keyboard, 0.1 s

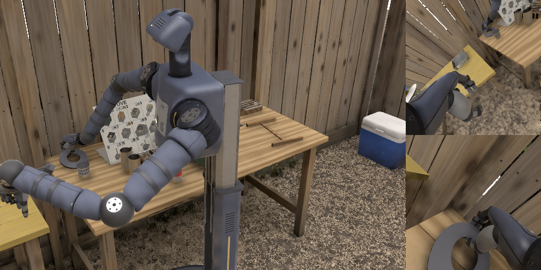R -674 1065 1861, -29 92 25, -71 -39 59, 29, tips 16 28 124, 21 72 125, 4 71 125, -13 68 121, -27 69 109. L -561 827 1083, -1 100 0, 51 0 -86, 38, tips 16 -20 124, 24 -73 125, 6 -73 125, -10 -40 66, -21 -40 59. Base. Camera 1836, 0 46 89, 100 -1 0

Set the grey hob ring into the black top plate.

R> d3 r6 s3 i2 j3 x15 L> x1
